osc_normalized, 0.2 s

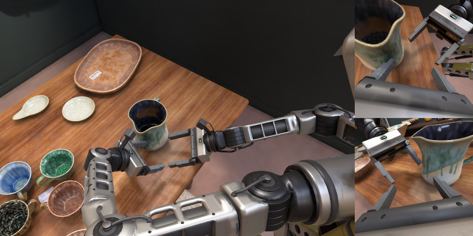R 334 364 828, 15 90 -40, 99 -16 0, 97. L 326 436 830, 34 -69 -64, -90 -44 0, 97. Camera -98 426 1591, 59 -10 -80, -16 -99 1

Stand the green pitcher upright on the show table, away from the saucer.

[0.005, -0.004, 0.001, 0.000, 0.000, 0.000, -0.76, -0.001, 0.003, 0.001, 0.000, 0.000, 0.000, -0.76]
